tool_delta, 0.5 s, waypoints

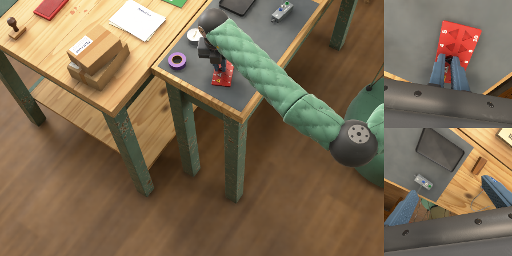R 115 1094 1261, 0 100 0, -18 0 98, 110. L 1 1339 923, 7 100 -1, 98 -7 -18, 12. Camera 1361, -6 88 47, 100 7 0

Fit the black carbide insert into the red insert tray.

R500501501 L500498502500500500488
